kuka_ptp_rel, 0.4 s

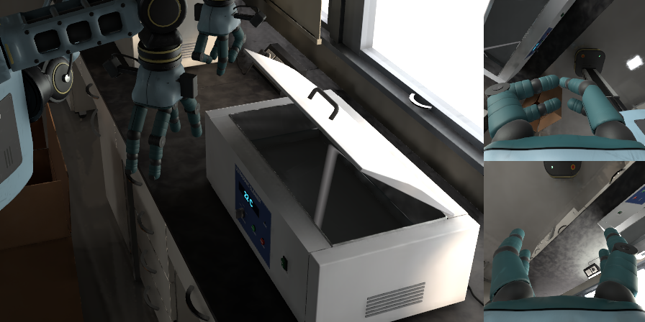R joints 143 -6 -126 52 -26 99 135, 465 19 1398, 0 0 -100, 0 100 0, 112, tips 19 -66 131, 19 66 131, -19 66 131, -19 -66 131. L joints 8 131 6 101 -47 95 -78, 372 399 1348, 0 0 -100, 0 -100 0, 0, tips 2 0 132, 19 -14 106, -19 -12 106, -19 12 106. Torso joints 852. Camera 958 -819 1963, -34 78 -52, 91 41 0

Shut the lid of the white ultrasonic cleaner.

R: PTP_REL {A1 0.04, A2 0.64, A3 0.18, A4 1.81, A5 -0.31, A6 -1.17, A7 0.51}
L: PTP_REL {A1 0.38, A2 -0.41, A3 -0.66, A4 0.90, A5 -0.44, A6 -0.64, A7 0.26}
L: SET_thumb({thumb_x -0.2, thumb_y 0.0, thumb_z 1.3})
L: SET_index({index_x 0.0, index_y 0.5, index_z -1.1})
SET_torso({t1 -35.9})
